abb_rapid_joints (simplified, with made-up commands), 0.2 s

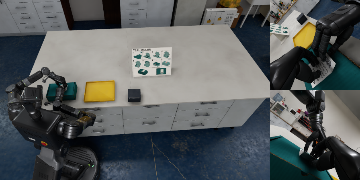R joints 47 -1 -81 101 143 72 -107, 455 194 108, 71 28 -64, 60 24 77, 6, tips 15 35 125, 24 56 125, 7 56 125, -10 43 56, -22 42 51. L joints 71 51 -63 89 102 -72 -46, 503 214 95, 0 -1 -100, -22 98 -1, 17, tips 16 -30 124, 23 -62 125, 6 -63 125, -10 -40 66, -22 -39 59. Torso joints 275. Base. Camera -432 -817 1466, 62 19 -76, 30 -95 0
T_ROB_R: MoveAbsJ [47.3,-1.1,-81.1,101.0,143.4,72.2,-106.6], v10, fine, tool0;
T_ROB_R: g_MoveTo 6.0;
T_ROB_R: Set_thumb [15.5,35.2,124.5];
T_ROB_R: Set_index [23.7,56.1,125.0];
T_ROB_R: Set_middle [6.8,56.3,125.0];
T_ROB_R: Set_ring [-10.0,43.2,55.7];
T_ROB_R: Set_little [-22.0,41.7,51.2];
T_ROB_L: MoveAbsJ [70.7,51.0,-62.6,88.8,101.9,-72.2,-46.3], v10, fine, tool0;
T_ROB_L: g_MoveTo 17.4;
T_ROB_L: Set_thumb [15.6,-30.2,124.3];
T_ROB_L: Set_index [23.5,-62.0,125.0];
T_ROB_L: Set_middle [6.1,-63.1,125.1];
T_ROB_L: Set_ring [-10.1,-40.2,65.9];
T_ROB_L: Set_little [-21.6,-39.3,59.3];
Set_torso [274.7];
Set_base [0.0,0.0,0.0];

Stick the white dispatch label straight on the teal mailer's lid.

T_ROB_R: MoveAbsJ [47.4,-1.0,-81.0,101.1,143.5,72.2,-106.6], v10, fine, tool0;
T_ROB_R: g_MoveTo 25.0;
T_ROB_R: Set_thumb [15.5,24.2,123.5];
T_ROB_R: Set_index [23.8,65.3,125.0];
T_ROB_R: Set_middle [6.8,65.4,125.0];
T_ROB_R: Set_ring [-10.0,41.2,61.7];
T_ROB_R: Set_little [-22.0,40.7,55.2];
T_ROB_L: MoveAbsJ [69.9,50.9,-62.9,88.7,101.4,-71.8,-46.5], v30, fine, tool0;
T_ROB_L: g_MoveTo 17.3;
T_ROB_L: Set_thumb [15.4,-30.2,124.3];
T_ROB_L: Set_index [23.6,-62.9,125.3];
T_ROB_L: Set_middle [6.1,-63.3,125.1];
T_ROB_L: Set_little [-21.1,-39.5,59.1];
Set_base [0.1,0.0,0.0];
